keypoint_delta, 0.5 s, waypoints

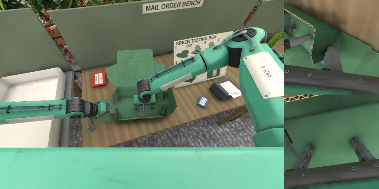R 12 622 339, -1 100 9, -100 0 -9, 88. L -159 596 286, 59 76 25, -78 63 -7, 0. Base. Head 0 55. Camera 637, 0 82 57, 100 0 0

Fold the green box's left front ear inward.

R500508500505499500496500500 L526500503499500500499500500 B500500500
